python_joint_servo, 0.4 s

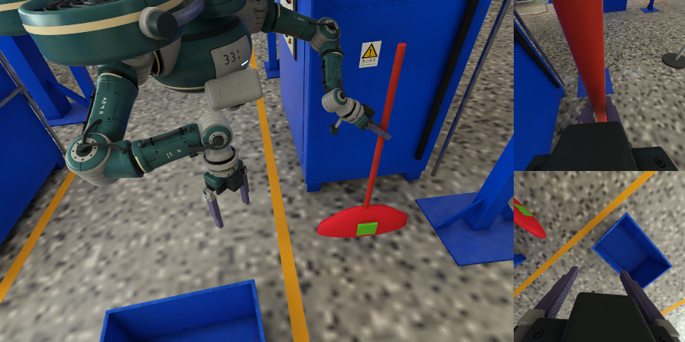R joints 46 55 -58 121 67 -97 58, 279 -210 725, 0 0 -100, 0 -100 0, 80. L joints 60 50 -104 94 11 -75 121, 419 358 670, 57 54 -62, 69 -73 0, 20. Torso joints 414. Camera 656 -485 1251, -53 53 -66, 75 65 -9
right.servo_j([0.802, 0.962, -1.006, 2.116, 1.165, -1.694, 1.007])
right.gripper.move(0.080)
left.servo_j([1.049, 0.878, -1.809, 1.648, 0.186, -1.311, 2.119])
left.gripper.move(0.020)
torso.move(0.414)

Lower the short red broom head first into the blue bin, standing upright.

right.servo_j([0.800, 0.957, -1.013, 2.109, 1.158, -1.687, 1.006])
left.servo_j([1.047, 0.878, -1.808, 1.647, 0.186, -1.311, 2.118])
left.gripper.move(0.000)
torso.move(0.420)
